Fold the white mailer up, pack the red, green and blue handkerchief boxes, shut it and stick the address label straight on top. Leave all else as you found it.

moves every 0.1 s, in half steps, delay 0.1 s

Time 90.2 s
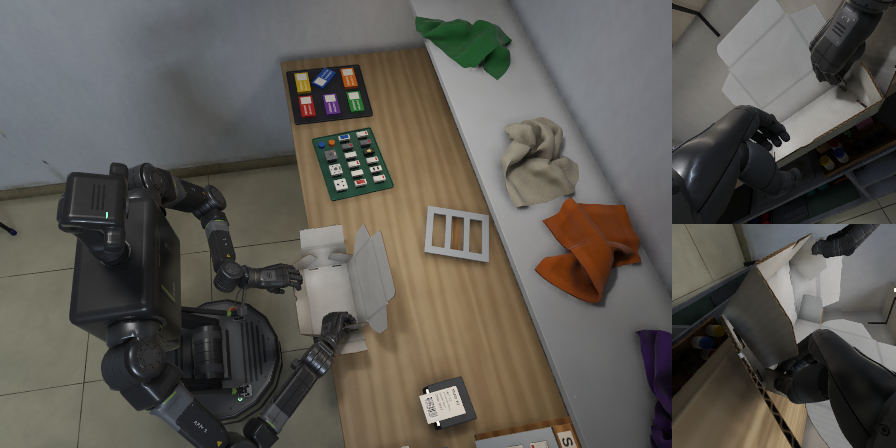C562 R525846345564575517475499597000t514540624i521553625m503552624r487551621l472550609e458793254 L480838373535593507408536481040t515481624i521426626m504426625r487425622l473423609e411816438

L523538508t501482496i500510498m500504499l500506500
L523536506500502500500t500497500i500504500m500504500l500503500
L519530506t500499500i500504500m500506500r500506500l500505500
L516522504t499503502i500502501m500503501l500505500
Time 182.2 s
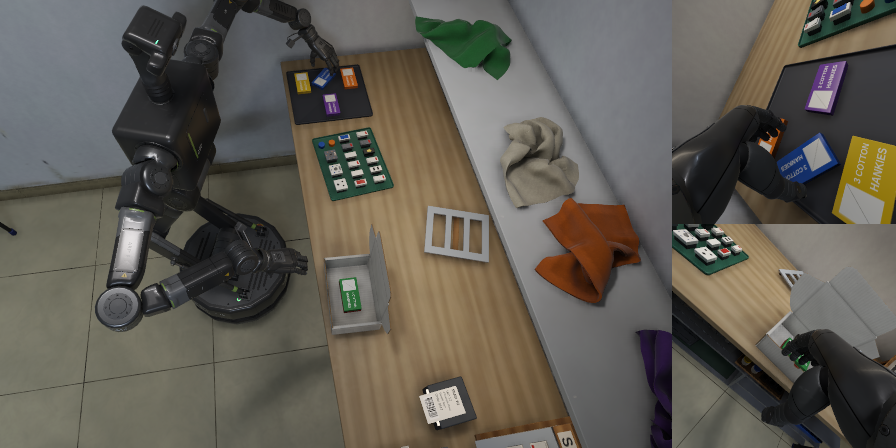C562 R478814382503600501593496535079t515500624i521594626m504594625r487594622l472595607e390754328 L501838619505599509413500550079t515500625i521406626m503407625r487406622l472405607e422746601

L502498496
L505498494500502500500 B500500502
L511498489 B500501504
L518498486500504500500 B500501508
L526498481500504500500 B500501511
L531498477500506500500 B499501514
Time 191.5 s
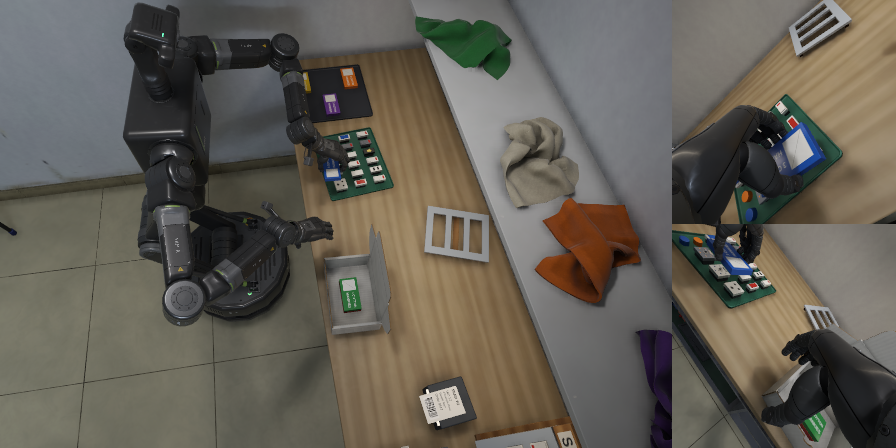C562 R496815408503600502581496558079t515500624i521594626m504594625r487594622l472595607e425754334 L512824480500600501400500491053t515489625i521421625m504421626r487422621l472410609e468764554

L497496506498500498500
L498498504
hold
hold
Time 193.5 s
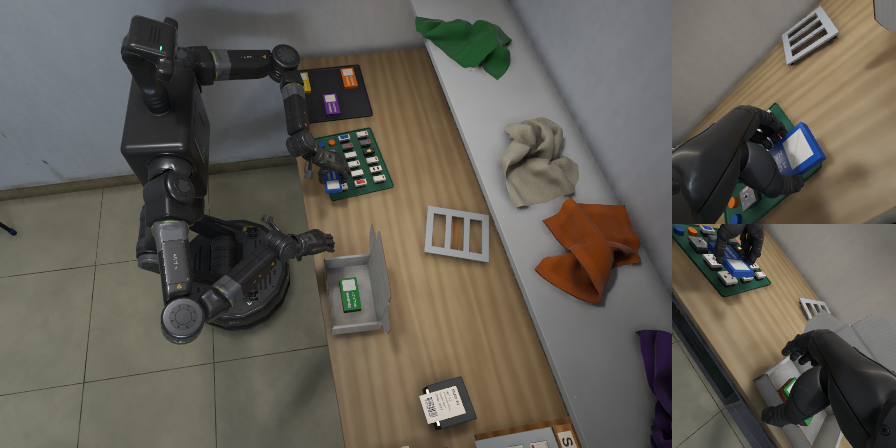C562 R498814395503600502581497559079t515500624i521594626m504594625r487594622l472595607e426754322 L513824467500600500401500490053t516489625i521421625m505421625r488422622l472410609e469764543

B499449502
B499445502
B499440502
B499439502
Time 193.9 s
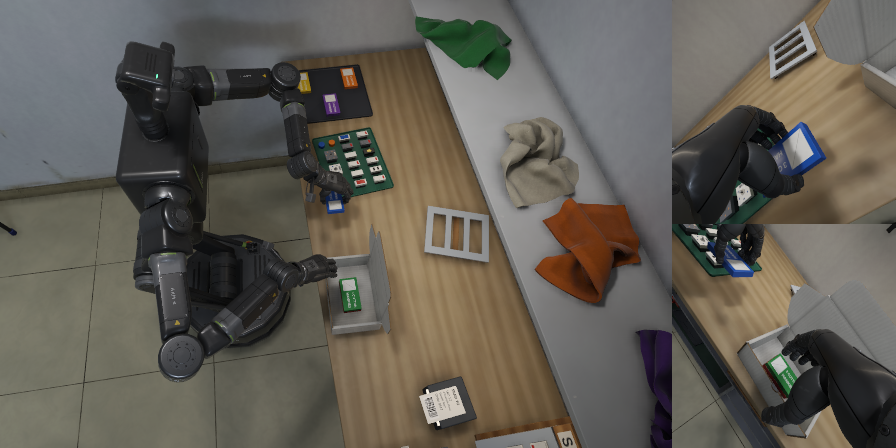C562 R500814371503600502581496559079t515500624i521594626m504594625r487594622l472595607e430754295 L516824442500600500401500489053t516489625i521421625m505421625r488422622l472410609e471764516

B499437502
B499436502
B499436502
B499437502
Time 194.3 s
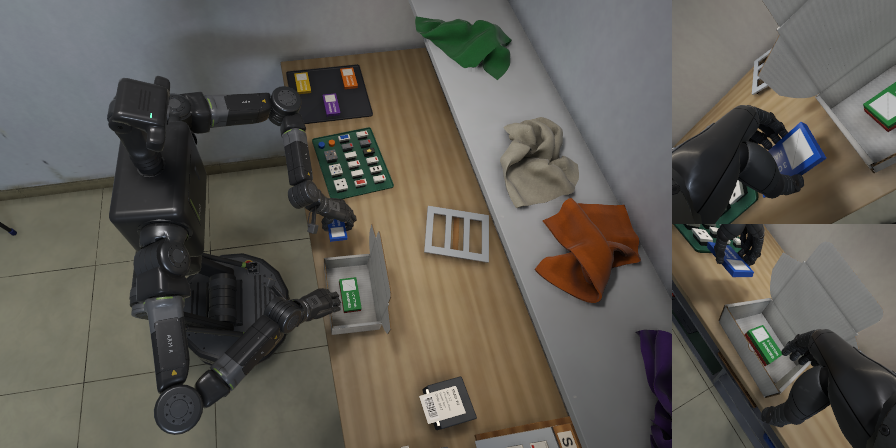C562 R503814348503600502580496560079t515500624i521594626m504594625r487594622l472595607e432754276 L518824420500600500401501489053t516489625i521421625m505421625r488422622l472410609e472764497

B499440502
B500442502
B500446502
B499450502
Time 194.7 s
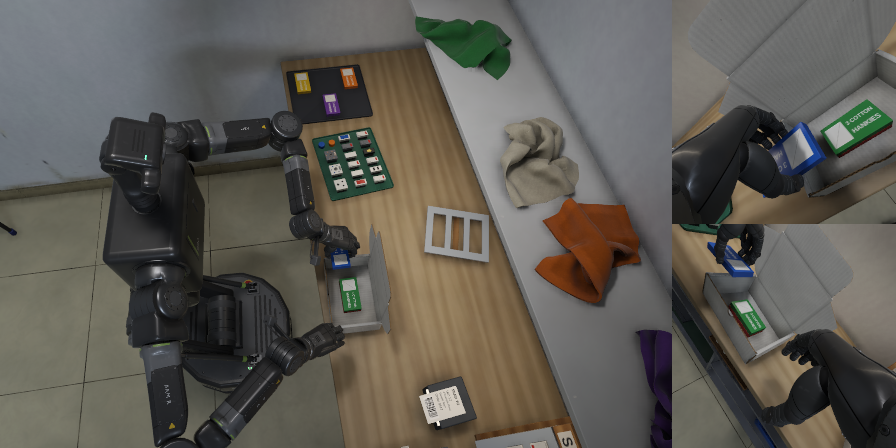C562 R506814324503600503580496560079t515500624i521594626m504594625r487594622l472595607e436754251 L520824396501600500401501488053t516489625i521421625m505421625r488422622l472410609e474764472

B499455502
B499461501
B500468501
B500474501
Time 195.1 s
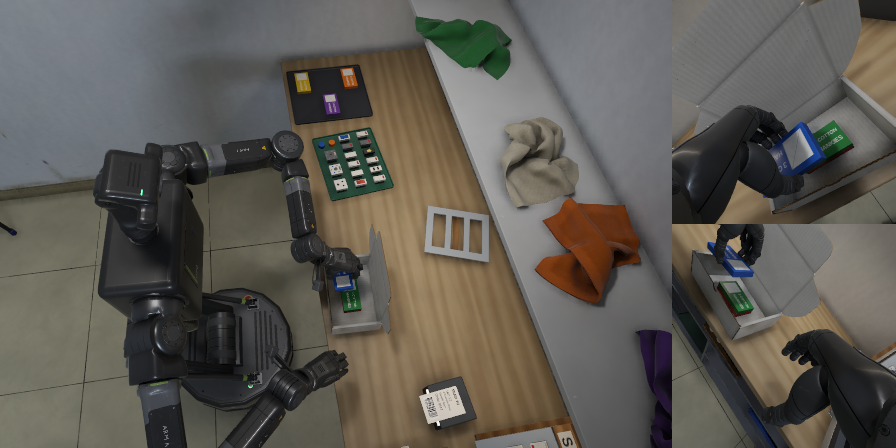C562 R508815305503600503580496560079t515500624i521594626m504594625r487594622l472595607e439754229 L522824377500600500401501488053t516489625i521421625m505421625r488422622l472410609e476764451

B500481501
B499489500
hold
Lt499486498m499504499r500503499
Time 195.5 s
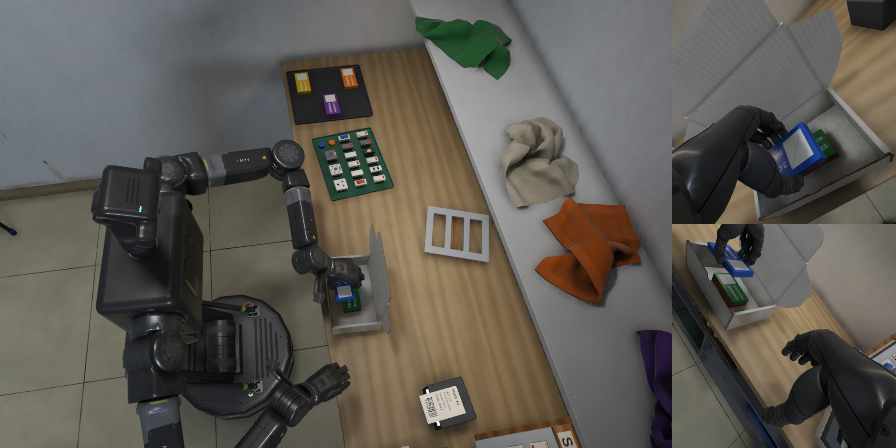C562 R509815300503600503580496561079t515500624i521594626m504594625r487594622l472595607e440754224 L523825372500600500401500488053t516489625i521421625m505421625r488422622l472410609e477764446

hold
hold
hold
hold
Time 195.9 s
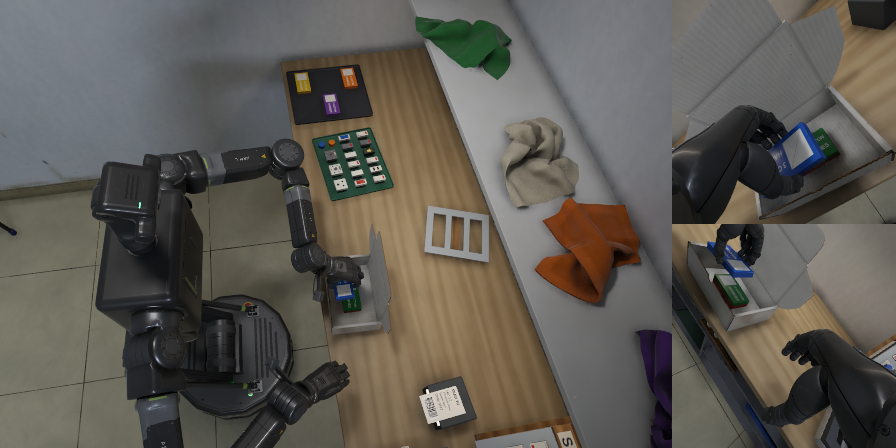C562 R509814301503600502579496561079t515500624i521594626m504594625r487594622l472595607e440754224 L523824373500600500401500488053t516489624i521421625m504421625r488423622l472410609e477764446

hold
hold
hold
hold
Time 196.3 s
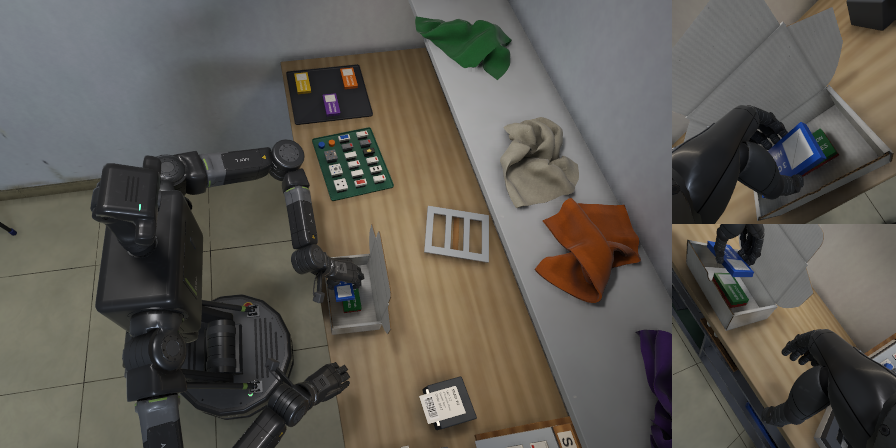C562 R509814300503600503580496560079t515500624i521594626m504594625r487594622l472595607e439754224 L523824372500600500401500488053t516489624i521421625m504421625r488423622l472410609e477764445

hold
L524518504502500500500
L543538508506498503500
L540560502510498503500
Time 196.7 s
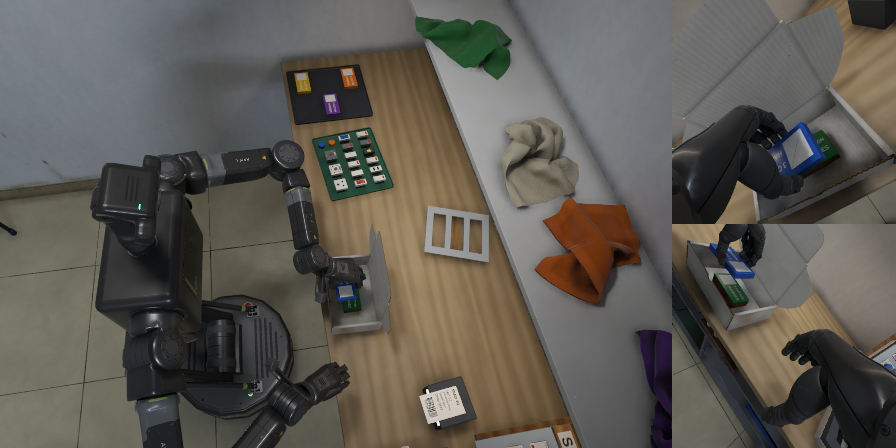C562 R509814300503600503580496561079t515500624i521594626m504594625r487594622l472595607e440754224 L526827373500600501401500487053t516489624i521421625m504421625r488423622l472410609e477765445

L519568492512500501500
L503566488512500501500e507528456
L501554492510500499500e503522466
L498538498e500516478
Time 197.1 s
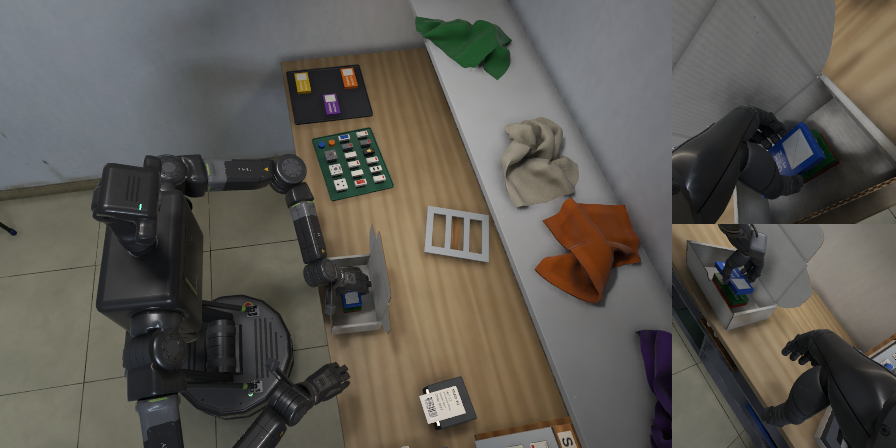C562 R509815300503600502580496561079t515500624i521594626m504594625r487594622l472595607e439754224 L530839372498600509401499487053t516489624i521421625m504421625r488423622l472410609e478770437

L498528500
L498514502
L498504502
L498498502
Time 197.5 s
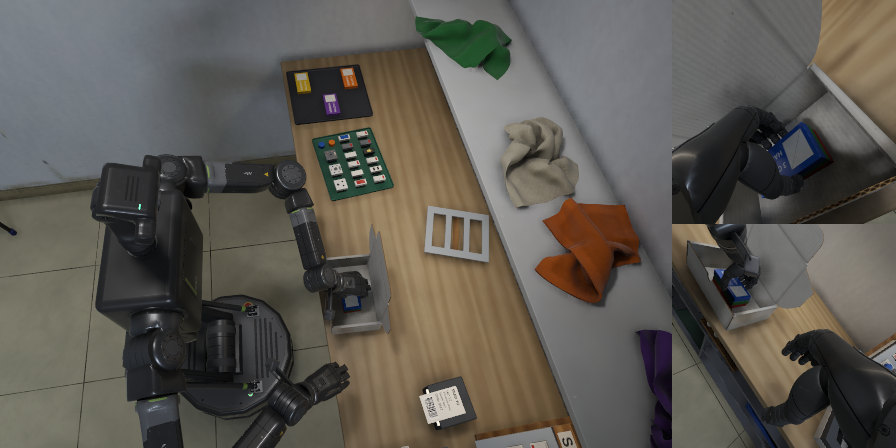C562 R509814300503600503580496561079t515500624i521594626m504594625r487594622l472595607e440754224 L530845371499599510401500487053t516489624i521421625m504422625r488423622l472410609e478773434

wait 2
Lt499493500i500503500m500502500r500501500
Lt501500500i500501500m500501500r500501500
Lt500501500i500499500m500499500r500499500l500499500
Lt500501500i500498500m500498500r500498500l500498499
Lt500501500i500497500m500497500r500497500l500497499
Lt500502500i500497500m500497500r500497500l500496499
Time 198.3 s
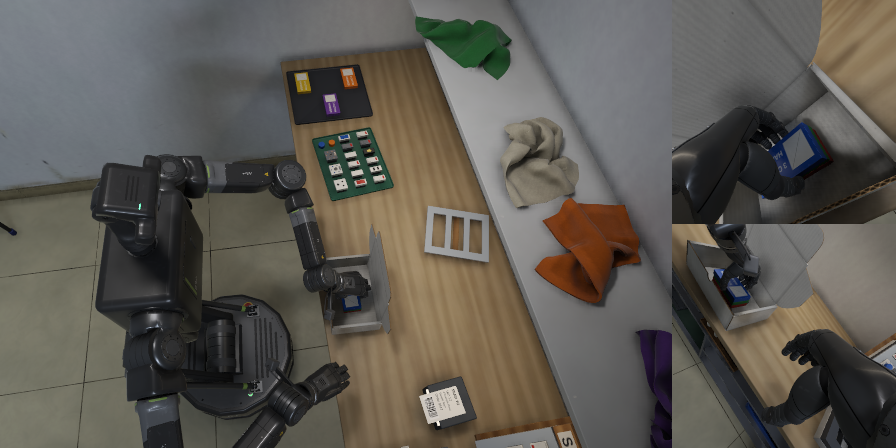C562 R509814300503600502580496561079t515500624i521594626m504594625r487594622l472595607e440754224 L530845371499599510401500487057t516492624i521419625m503420625r487421622l473410609e478773434

Lt500505500i500493500m500492500r500490500l499493497
Lt499503500l500496498
Li500495500l500498499
Ll500499500
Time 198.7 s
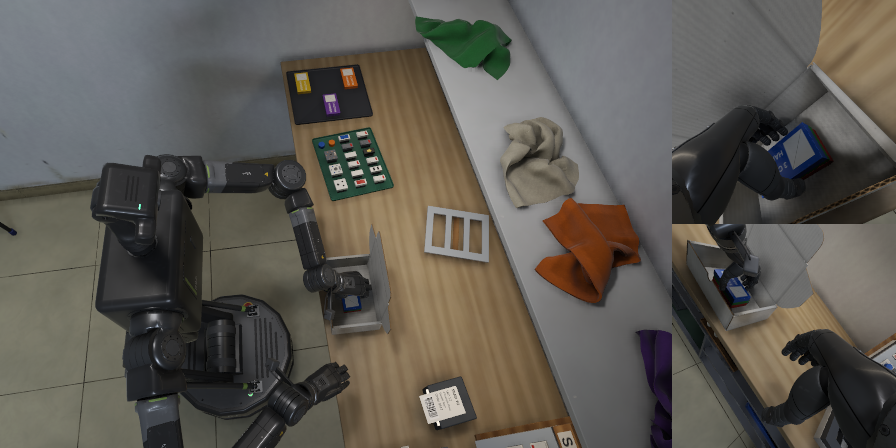C562 R509814300503600503580496561079t515500624i521594626m504594625r487594622l472595607e440754224 L530845371499599510401500487067t516495624i521413625m503413625r487413622l473407608e478773434

Ll499500500
Ll499501500
Ll500502501
hold
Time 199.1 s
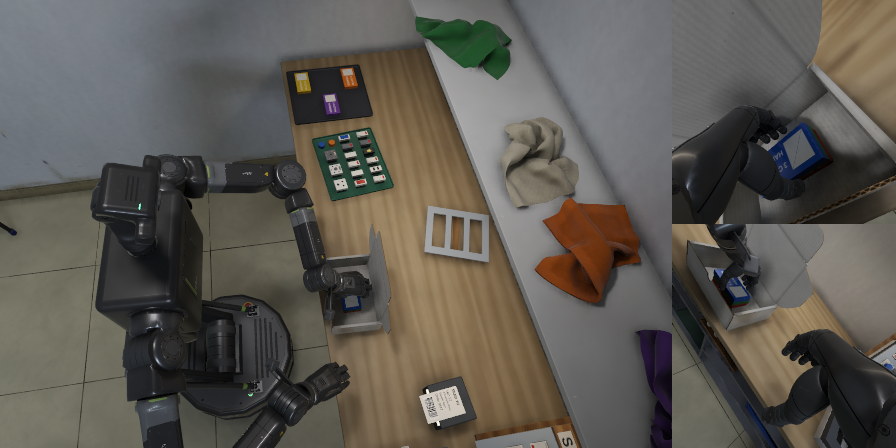C562 R509814300503600503580496561079t515500624i521594626m504594625r487594622l472595607e440754224 L530845371499599510401500487069t515495624i521411625m503412625r487411622l472408608e478773434

Ll500501501
L498492502
L493462509494500499500
L490426519488502499500
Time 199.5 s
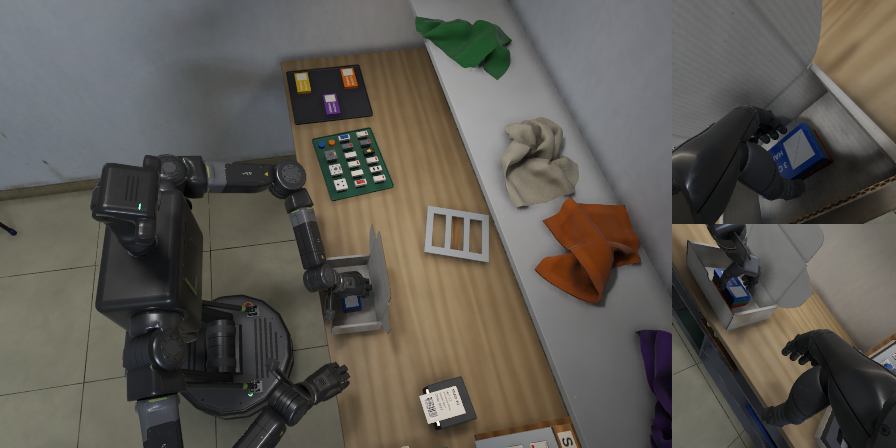C562 R509814300503600503580496561079t515500624i521594626m504594625r487594622l472595607e440754224 L530844371499599510401500487069t515495624i521411625m503412625r487411622l473409609e478773435

L482410534486506497500e488454573
L475416546486514495500t500501500i500499500m501498500r500498500l500498499e479452584
L465430563490522495500
L460440580493528493500t500502500i500498500m500497500r500498500l500498499
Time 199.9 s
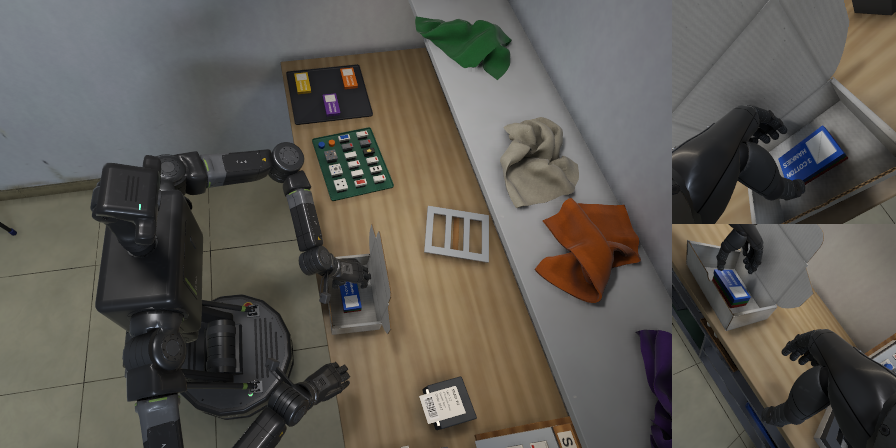C562 R509814300503600503580496561079t515500624i521594626m504594625r487594622l472595607e440754224 L526828378502600501400502493070t515496624i521411625m504411625r487410622l473409608e474763452

L452450598495534491500i500498500
L447460607497540490500t500503500i500497500m500498500r500498500e399458626
L442462613497542488500r500498500e377454624
L442462615497544488500t500503500i500498500m500498500r500497500l500499500e362452610
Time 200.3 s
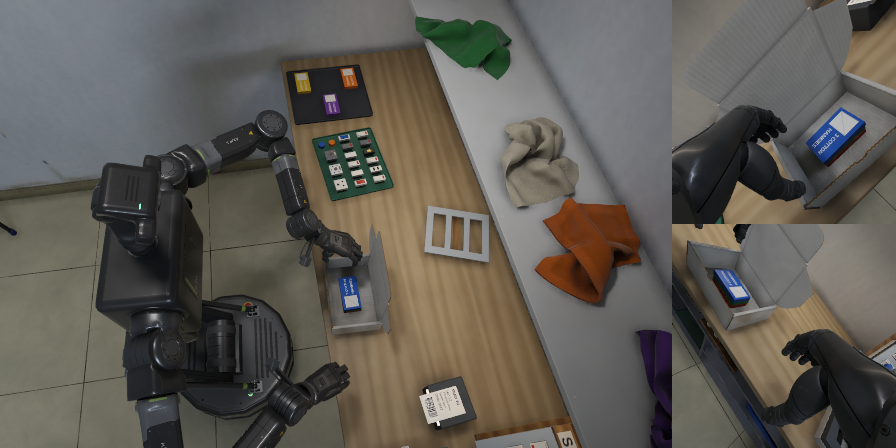C562 R509814300503600503580496561079t515500624i521594626m504594625r487594622l472595607e439754224 L519820394507600498401507513074t515497624i521409625m504408625r487408622l472407608e461758471

L442464615497544488500e352450593
L449468607499540490500i500499500l500498500
L466476573499526494500
L487490529498512498500
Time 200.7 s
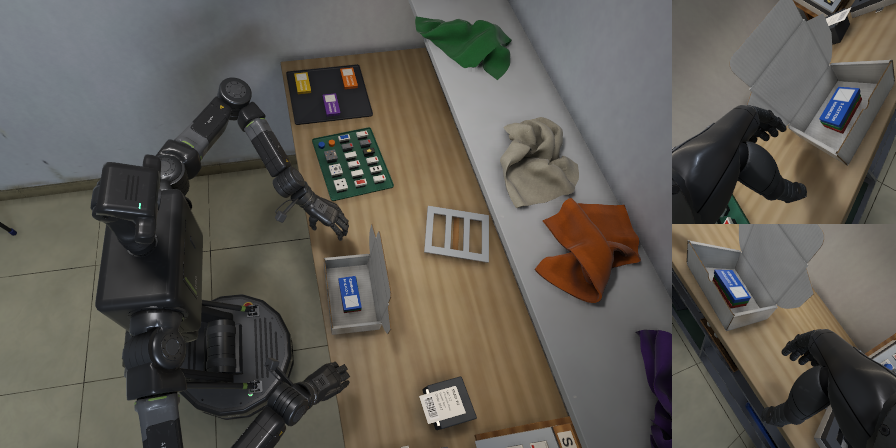C562 R508814300503600503580496561079t515500624i521594626m504594625r487594622l472595607e439754224 L508813416515599493410516541079t515500624i521407626m504407625r487406622l472406607e433748490

hold
hold
hold
hold
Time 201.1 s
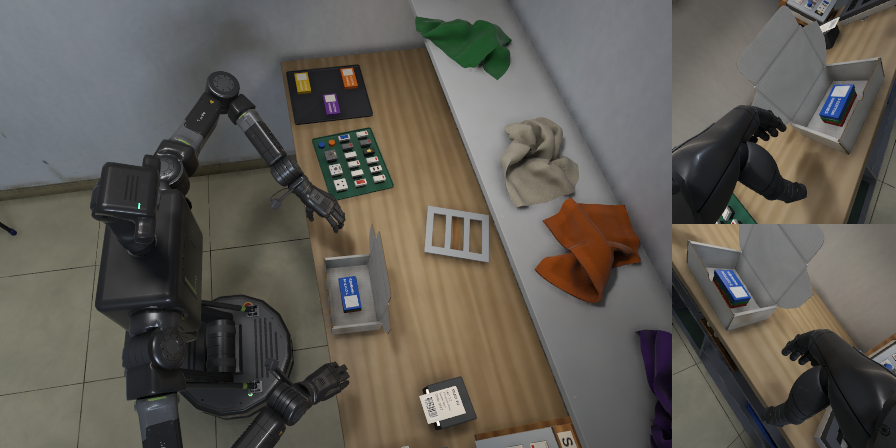C562 R508814300503600502580496561079t515500624i521594626m504594625r487594622l472595607e439754224 L506812419515598492413517546079t515500624i521407626m504407625r487406622l473407608e428747492

hold
Lt500501500i500498500m500499500r500501500
Lt500505500i501494500m501496500r500517498l500506502
L500498500t500509499i502493500m502491500r501545480l503532500
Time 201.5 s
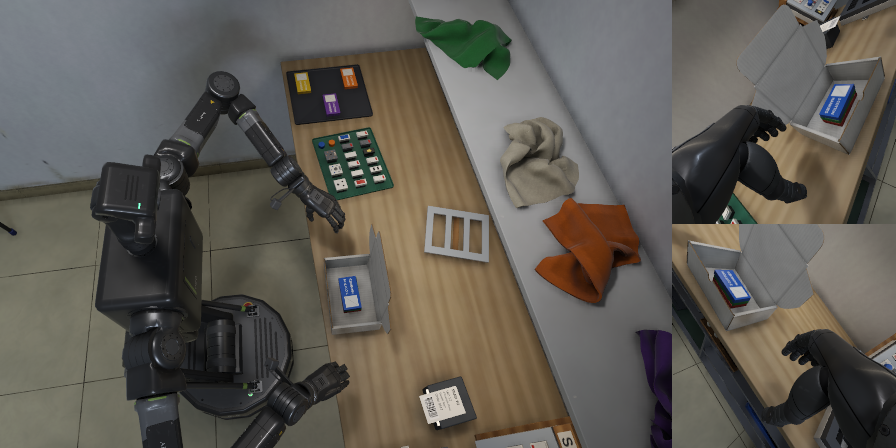C562 R508814300503600502580496561079t515500624i521594626m504594625r487594622l472595607e439754224 L506812419515599492413517546083t515502624i522404626m504405625r487410622l473408608e428747492

Lt500510499i502493500m502489500r502551456l507553479
Li501493499r503532450l506545454
Lm501496500r501511469l502519454
Lr501501490l500501475
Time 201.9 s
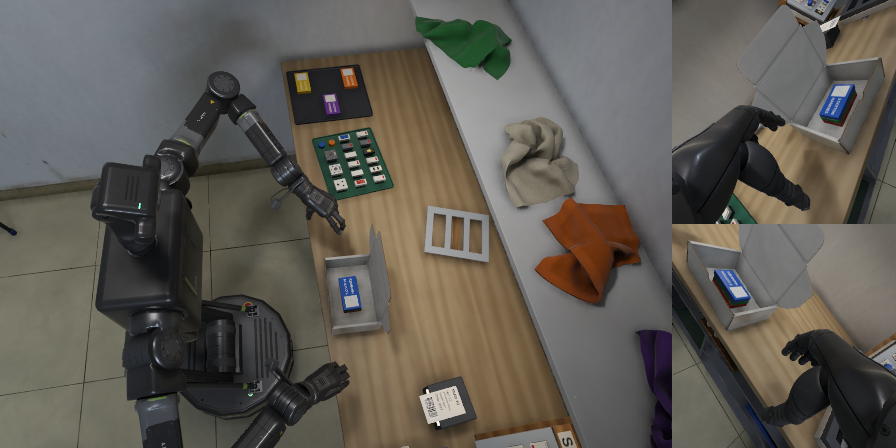C562 R508814300503600502580496561079t515500624i521594626m504594625r487594622l472595607e439754224 L506812419515599492413517546096t515512623i523395625m506395625r490460574l479464576e428747492

Lm500499500r500500498l500497493
Lr500500498l500499497
Lr500500498l500500498
Rt500499500i500501500 Lr500500498
Rt500497500i501504500m501502500r500492500l500498501 Lr500500498
Rt500493500i502508500m501506501r501470491l503477503 Ll500500499
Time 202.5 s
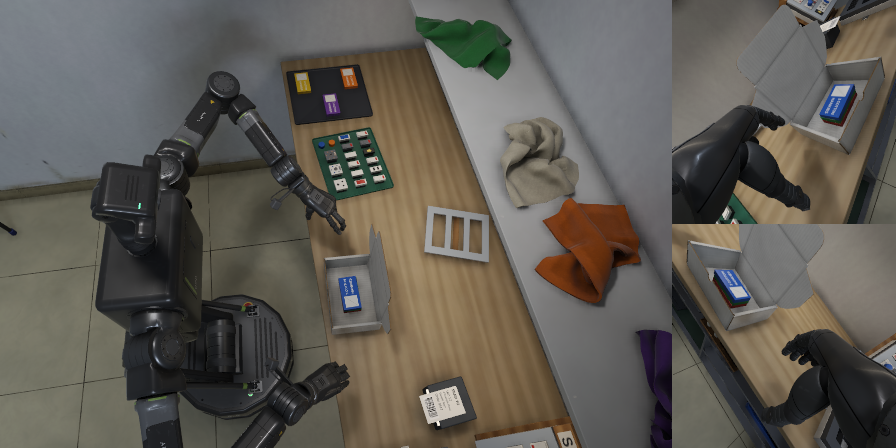C562 R508814300503600502580496561080t515499624i521594626m504594625r487594622l472595607e439754224 L506812419515599492413517546096t515512623i523396625m506394625r490460568l479461560e428747492

Rt500490499i502510499m502510500r502448464l506451490 Lr500499499
Rt500491499i502507499m502510500r503457449l506447463
Rr502479460l504470452
Rl501493467
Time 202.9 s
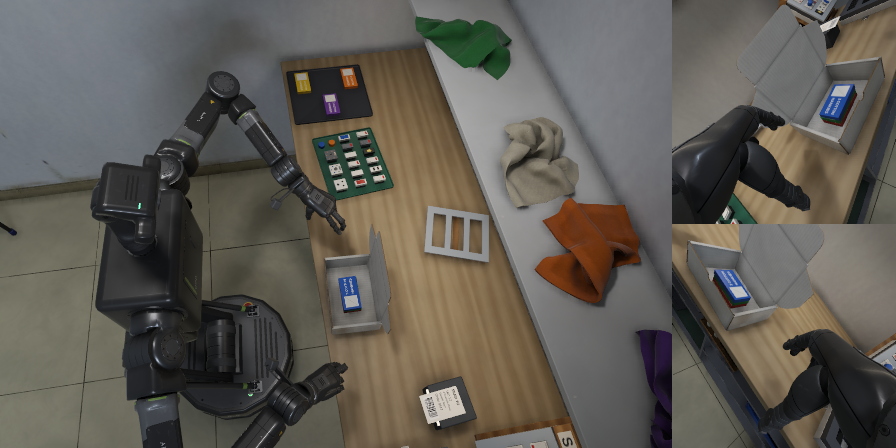C562 R508814300503600502580496561096t515488623i524605625m506605626r490540579l479539585e439754224 L506812419515599492413517546096t515512623i523396625m506394625r490460566l478461559e428747492

Rl499503487
Rr500500498l500501496
Rr500501496l500500497
hold
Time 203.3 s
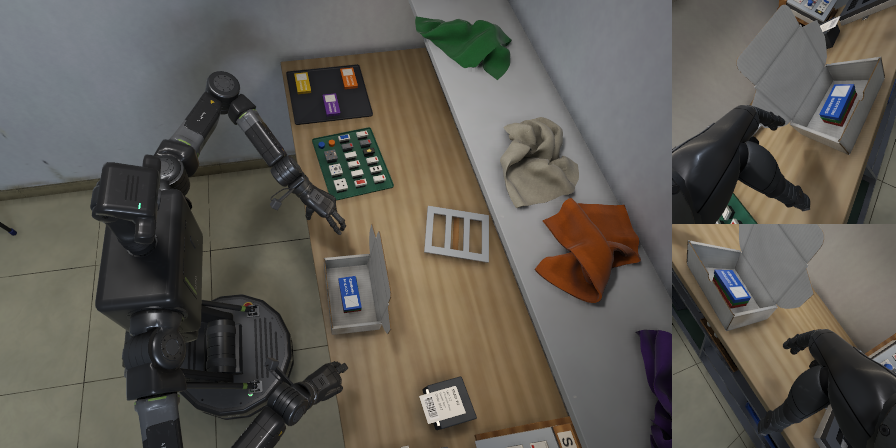C562 R508814300503600502580496561096t515488623i524605624m506606626r490540569l479539561e439754224 L506812419515599492413517546096t515512623i523396625m506394625r490460566l478461559e428747492

Rr500500498
Rr500500499
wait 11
R521484514519506510500t500510502i500492501m500495500 L516486504479494506500t500491502i500505501m500505500
R543468529540512518500t500516502i500486501m500489500 L531472507457488512500t500485502i500511501m500511500
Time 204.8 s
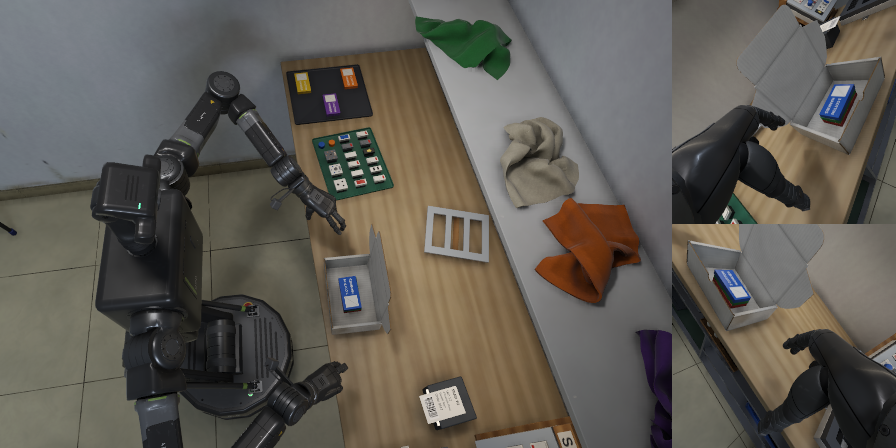C562 R508814300502600503580496560096t515488623i524605624m506606626r490540566l479539560e439754224 L506812419515598491413517545096t515512623i523396625m506394625r490460566l478461559e428747492

R560458538554516524500t500516501i500486500m500489499 L545464511444484514500t500485501i501510500m500512500
R560458538554516524500t500511500i500489500m500489500 L545464511444484516500t500490500i501506499m500512500
R556460538552516523500t500510500i500488500m500488500 L543464508444484516500t500492499i500507499m500512500e502514498
R556460538554516524500t500512500i500487500m500488500 L544464507442484516500t500489500i500510500m500512500e496540500
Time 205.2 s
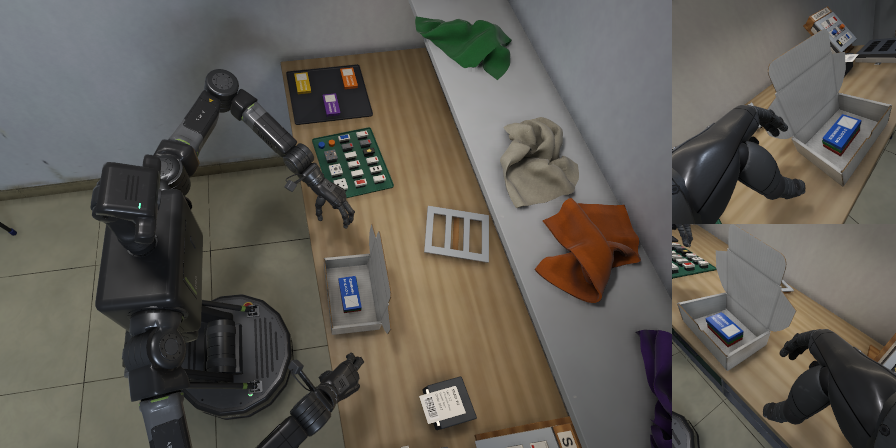C562 R519807309489592537586490550069t515506625i524588625m506592625r490540566l479539560e444759226 L514805420507591459407521529072t515495625i524408626m506409625r490460566l478461559e428745492

R556462540556518524500t500513500i500488500m500488500 L542466506440484516500t500488500i500511500m500512500
R556462540556518524500t500510500i500488500m500488500 L542466506440484516500t500489500i500511500m500512500
R556462540556518526500t500509500i500495500m500488500 L542464506438484516500t500491500i500512500m500512500
R556462540556516526500t500504500i500495500m500489500 L542464504438484516500t500491500i500512500m500507500
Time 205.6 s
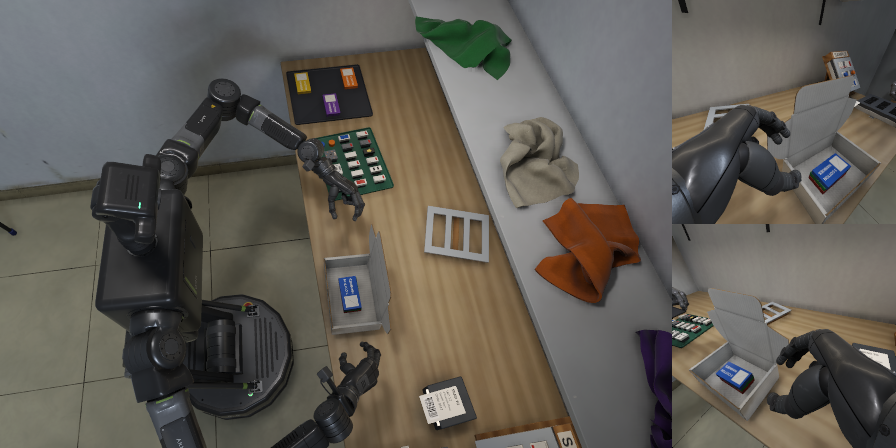C562 R530798318482570569593489535040t515520625i524572625m506577625r490540566l479539560e451768231 L523797420505568427402518511044t515482625i524422626m506424625r490460566l478461559e428753491

R556462542558518526500t500503500i500497500m500495500 L542466504440484516500t500498500i500506500m500505500e510564483
R556464546556518524500i500498500m500499500 L542466500440484516500t500497500i500504500m500503500e508572479
R552470546550516521500t501507498i499496499m500498499r500500499l500501499 L539474496444486514500t500498499i500503499r500500499e511576473
R547476547544514519500t500503500i500499500m500499500r500499500 L539478490452488513500t500499500i500502500e515570469
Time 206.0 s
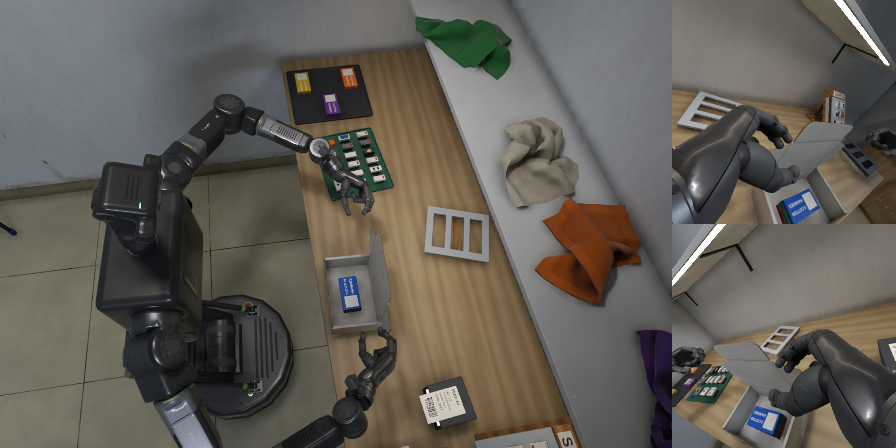C562 R542790327482536592598495521030t515524625i524569625m506570625r490540566l479539560e457779240 L532790419508535407400508495031t515477625i524431626m506431625r490460566l478461559e430766488

R543488549537512516500t500504499i500498499m500497499r500500499 L540488482463490510500t500498500i500501500m500501500e522564464
R539498550525508513500t500498500i500501500m500500501r500500501 L543498474473492507500t500494499i500503499m500503499r500500499l501500499e528556463
R535508554515504508500t500499500l500500501 L542510466483494504500t500499500i500499500m500501500r500500501l501500500e534550459
R531516553508502503500i500501501 L542518460i500499500r500500501e539544456
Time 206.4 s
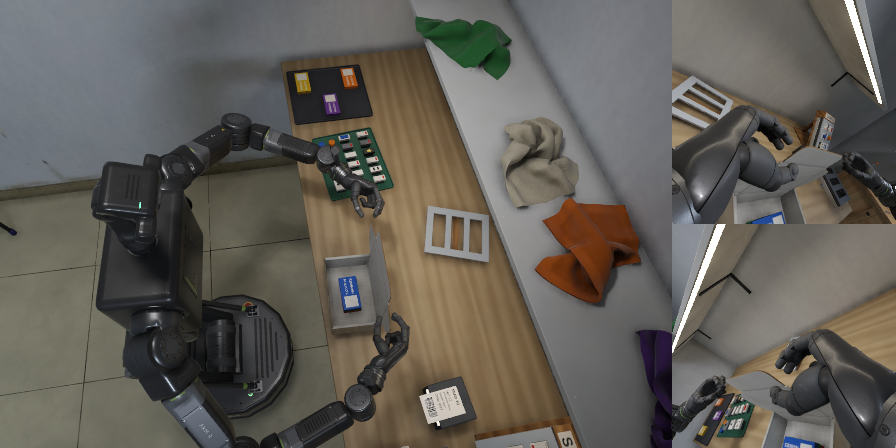C562 R551788337486513598599501514025t515527624i524567625m506568625r490540566l478540559e463788250 L540788416512512402401499488024t515472624i524434625m506433625r490460565l479461559e434778481

R522514540 L529514469498498500500m500499500l500500501e530528467
R508508519r500500499 L514506483e516512484
R500500504m500500499 Le504500498
L496496500500500500500
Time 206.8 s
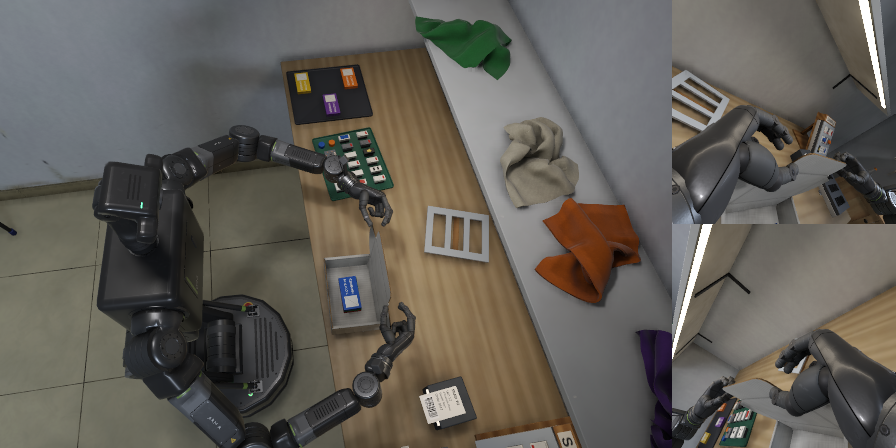C562 R555790344486510599599501514027t515526624i524568626m506568626r490540566l478539560e467791257 L546790411513510401401499487027t515474624i524432625m506433625r490460566l479461560e440784475

hold
hold
hold
hold
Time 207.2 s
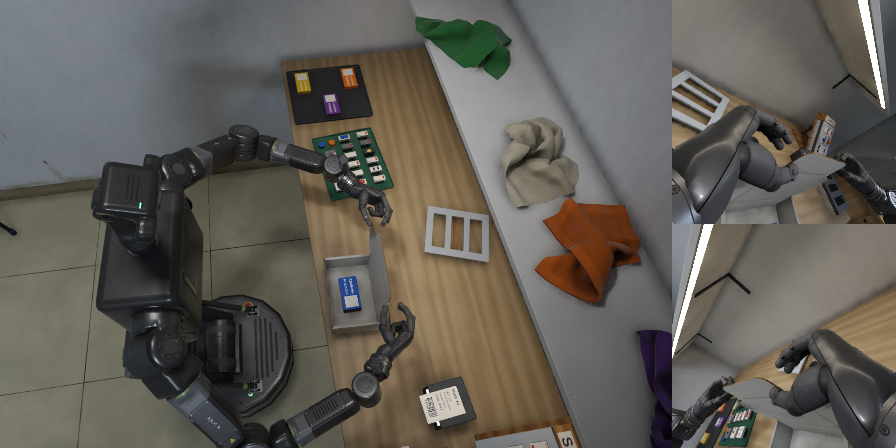C562 R555790344486510599599501514027t515526624i524568626m506568625r490540566l478539560e467791257 L546790411513510401401498487027t515474624i524432625m506433625r490460566l479461560e440784475

R496498500 L498498498
hold
hold
hold
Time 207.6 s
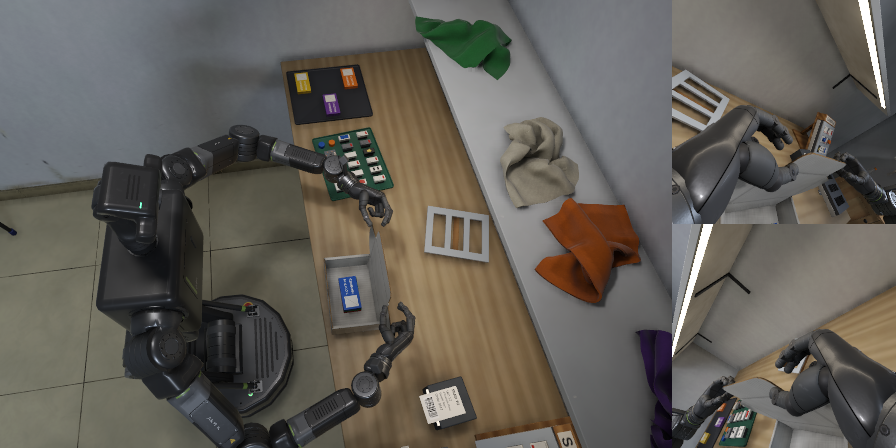C562 R554790344486510599599501514027t515526624i524568626m506568625r490540566l478539560e467791257 L546790410513510401401498487027t515474624i524432625m506433625r490460566l479461560e440784475

L498498498
Le497518490
Le496530481
L496498500e493540473
Le495540471
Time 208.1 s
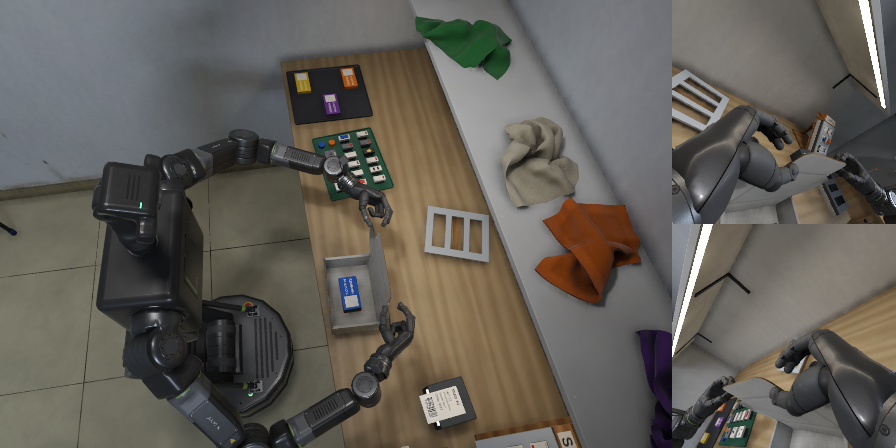C562 R554790344486510599599501514027t515526624i524568626m506568625r490540566l478539560e467791257 L546790410513510401401498487027t515474624i524432625m506433625r490460566l479461560e439787473

Le495542467
Le498542464
R498496500
Le502516484
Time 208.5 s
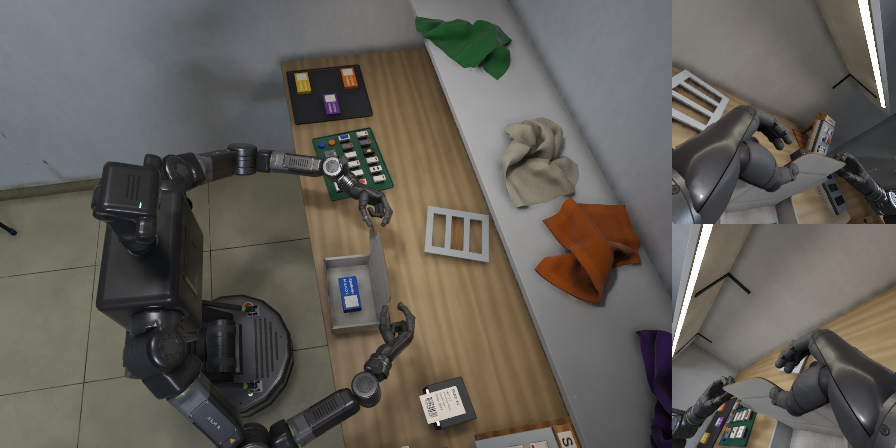C562 R554790344486510599599501514027t515526624i524568626m506568625r490540566l478539560e467791257 L546790410513510401401498487027t515474624i524432625m506433625r490460566l479461560e438795467

hold
hold
hold
R495500514t500501500i500499499m500499500 L499498486t500499500i500501500m500501500
R493502527t500503500i500498500l501500499 L503502472t500496499r500500499l500500499
